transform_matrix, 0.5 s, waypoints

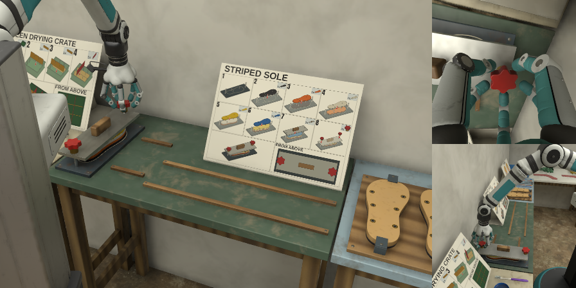R 717 -109 100, 12 0 -99, 40 -92 5, 51, tips 0 -33 146, 32 -10 147, 21 27 146, -20 26 146, -31 -11 147. Base. Camera -644 -378 767, 85 -3 -52, -2 -100 1
matrix: 0.909 0.400 0.116 0.717 0.403 -0.915 -0.003 -0.109 0.105 0.049 -0.993 0.100; gripper: 0.051; thumb: 0.000 -0.033 0.146; index: 0.032 -0.010 0.147; middle: 0.021 0.027 0.146; ring: -0.020 0.026 0.146; little: -0.031 -0.011 0.147
base: 0.000 0.000 0.000

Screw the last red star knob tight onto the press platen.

matrix: 0.168 0.982 0.083 0.717 0.986 -0.168 -0.003 -0.109 0.011 0.083 -0.997 0.101; gripper: 0.054; thumb: 0.000 -0.035 0.146; index: 0.033 -0.011 0.146; middle: 0.021 0.028 0.146; ring: -0.021 0.027 0.147; little: -0.033 -0.011 0.147
